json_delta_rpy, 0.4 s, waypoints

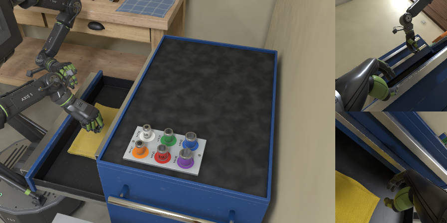R 481 -102 818, 0 0 -100, 100 4 0, 23, tips 15 28 125, 23 65 125, 6 66 125, -10 40 66, -21 39 60. L 258 157 765, 78 -33 -54, -49 22 -84, 22, tips 15 -28 125, 23 -65 125, 6 -65 125, -10 -40 66, -21 -39 60. Base. Camera 961 -797 1674, -19 69 -70, 96 27 0

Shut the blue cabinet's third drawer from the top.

{"right": {"position": {"x": 0.2, "y": -0.2, "z": 0.2}, "thumb": {"thumb_x": 0.1, "thumb_y": -0.3, "thumb_z": 0.1}, "index": {"index_x": 0.2, "index_y": -0.6, "index_z": 0.2}, "ring": {"ring_x": 0.0, "ring_y": 0.0, "ring_z": 0.1}, "little": {"little_x": 0.5, "little_y": 0.2, "little_z": -0.3}}, "left": {"position": {"x": -15.8, "y": 0.1, "z": -43.2}, "rotation": {"roll": -0.8, "pitch": -1.6, "yaw": 0.1}, "thumb": {"thumb_x": 0.0, "thumb_y": -0.2, "thumb_z": 0.0}, "index": {"index_x": -0.1, "index_y": -0.5, "index_z": -0.1}, "ring": {"ring_x": -0.1, "ring_y": -0.1, "ring_z": -0.6}, "little": {"little_x": 0.3, "little_y": 0.1, "little_z": 0.1}}, "base": {"forward": -0.1, "left": 0.3, "turn_left": 0.0}}
